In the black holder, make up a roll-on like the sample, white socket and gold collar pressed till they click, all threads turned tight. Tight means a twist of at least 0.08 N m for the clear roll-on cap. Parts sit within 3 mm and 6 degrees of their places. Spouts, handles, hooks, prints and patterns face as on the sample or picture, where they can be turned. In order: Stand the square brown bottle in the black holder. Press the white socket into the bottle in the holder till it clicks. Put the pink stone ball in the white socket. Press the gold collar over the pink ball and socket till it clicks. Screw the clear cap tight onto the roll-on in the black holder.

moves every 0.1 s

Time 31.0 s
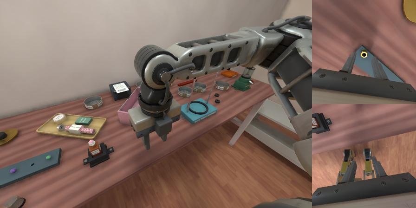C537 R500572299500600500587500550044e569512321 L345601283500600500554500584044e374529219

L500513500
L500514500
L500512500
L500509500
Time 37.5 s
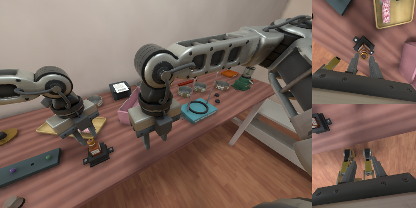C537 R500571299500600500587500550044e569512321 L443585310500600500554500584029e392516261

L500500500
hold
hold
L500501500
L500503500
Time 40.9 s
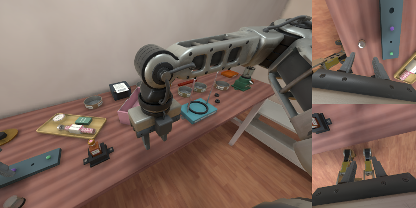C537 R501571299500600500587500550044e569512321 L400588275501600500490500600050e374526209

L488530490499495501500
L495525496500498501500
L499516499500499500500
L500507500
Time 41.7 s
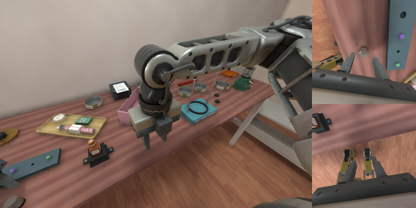C537 R500571299500600500587500550044e569512321 L398599273500600500487500599050e374529206

L499518499
L500521499
L500519499
L500514500
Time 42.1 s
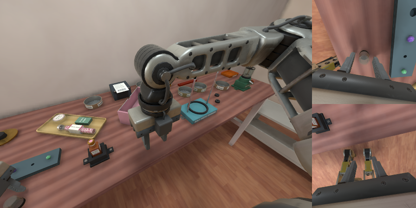C537 R500571299500600500587500550044e569512321 L398607272500600500487500599050e374531208

L500507500
hold
hold
L500500500501500500470
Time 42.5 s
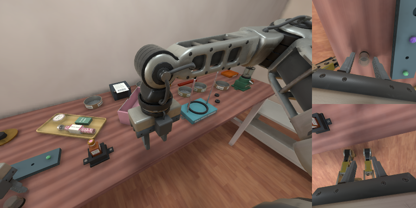C537 R500571299500600500587500550044e569512321 L398608272500600500487500599050e374531208

hold
L500500500
hold
hold
L500500500500500500492
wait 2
L500494500
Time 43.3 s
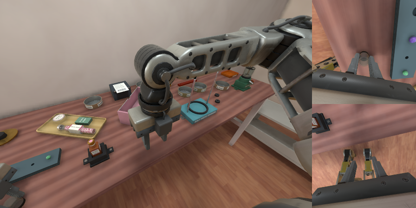C537 R500571299500600500587500550044e569512321 L398608272500600500487500599027e374531208

L500486500
L500473500
L502462501
L507455506499497500500e500489502
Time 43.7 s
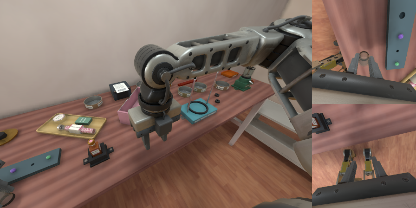C537 R500571299500600500587500550044e569512321 L398595273500600501486499599027e374530205

L513455511499494500500e500483514
L523462519499490500500
L532472526500486500500
L537484531500484500500
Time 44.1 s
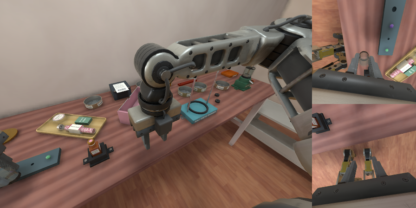C537 R500571299500600500587500550044e569512321 L409580282500600500470500595027e374521216

L540492533500483500500
L541496534500482500500
L541496535501481500500e519483551
L541496535501482499500e523484548
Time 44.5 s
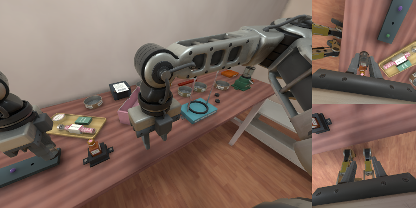C537 R500571299500600500587500550044e569512321 L427578297499600500446500584027e381513239

L540496534501482499500
L538499531500483500500
L533501526500486500500
L521506517501491500500
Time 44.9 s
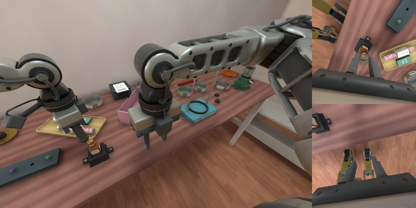C537 R500571299500600500587500550044e569512321 L441577308499600499429500571027e392510257

L509510508501496499500
L501508502
L500503500500500500500
hold
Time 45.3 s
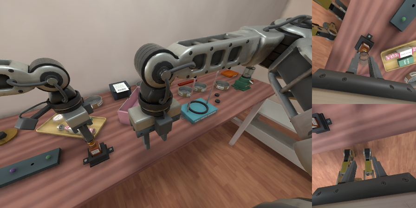C537 R500571299500600500587500550044e569512321 L443580310500600500427500568027e393511260

hold
L499502500
L499504501
L499507501
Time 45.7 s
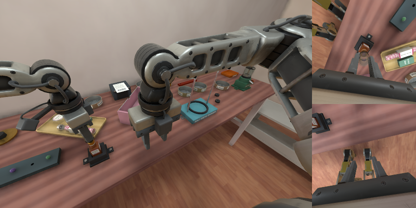C537 R500571299500600500587500550044e569512321 L443581311500600500427500568027e393511260

L500508500
L500508499
L500507500
hold
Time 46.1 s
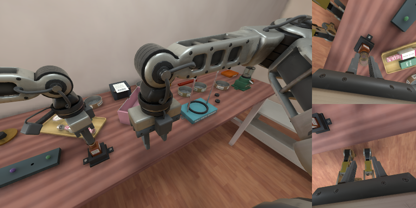C537 R500571299500600500587500550044e569512321 L443584310500600500427500568027e393513261

hold
L500500500
hold
L500501500
L500504500
L500508500
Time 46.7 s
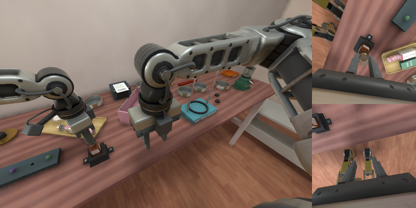C537 R500571299500600500587500550044e569512321 L443586311500600500427500568027e393513261

L500511500
L500510500
L500506500
hold
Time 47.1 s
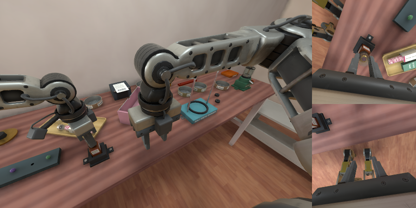C537 R500571299500600500587500550044e569512321 L443589311500600500427500568027e393515262

hold
L500502500500520500500e500499500
L500502500500541500500
L500502500500550500500
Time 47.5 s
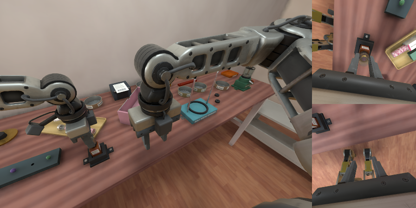C537 R500571299500600500587500550044e569512321 L443589311500600500457500590027e393515262

L500502500500551500500
L500502500500551500500
L500502500500551500500e499503500
L500502500500551500500
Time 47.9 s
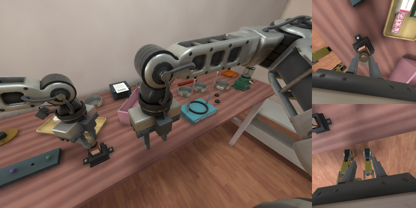C537 R500571299500600500587500550044e569512321 L443589311500600500530500595027e392518262

L500502500500551500500
L500502500500551500500
L500502500500551500500
L499502500500551500500e500502500
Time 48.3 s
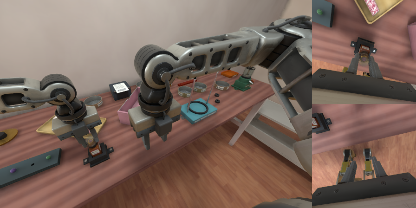C537 R500571299500600500587500550044e569512321 L443589311500600500587500549027e392520262

L499502500500551500500
L500502500500551500500
L500502500500551500500
L500501500500551500500
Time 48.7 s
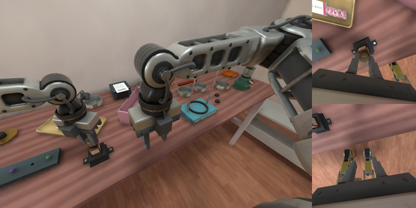C537 R500571299500600500587500550044e569512321 L443589311500600500599500486027e392521262

L499501500500547500510e500500500
L499501500501530500500
hold
L500500500500502500500
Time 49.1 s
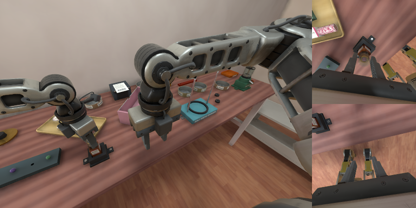C537 R500571299500600500587500550044e569512321 L443589310500600500583500444037e391521261

L500500500500497500500
L500500500500477500500
L500500500500456500500
L500500501500447500500
